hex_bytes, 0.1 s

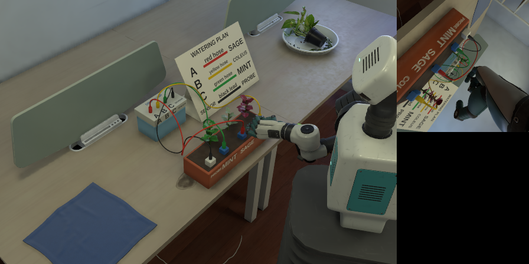R 215 1083 1245, -25 16 96, -95 16 -27, 32, tips 16 14 108, 15 79 109, 7 44 74, -10 40 66, -22 39 59. Base. Camera 1296, 0 68 74, 100 0 0

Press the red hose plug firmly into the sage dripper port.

800800800800800800AA68008008008008008008008008008008008008008008007FC801800
